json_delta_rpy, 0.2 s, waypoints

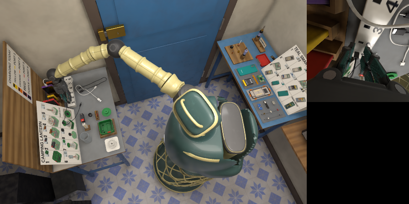R 913 -364 889, -10 32 -94, -96 -28 0, 27. Base. Camera 252 319 2322, 1 -41 -91, -100 1 -1

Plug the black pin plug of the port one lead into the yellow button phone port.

{"arm": {"position": {"x": -1.1, "y": -0.6, "z": 4.3}, "rotation": {"roll": -0.3, "pitch": -0.3, "yaw": -0.5}}}
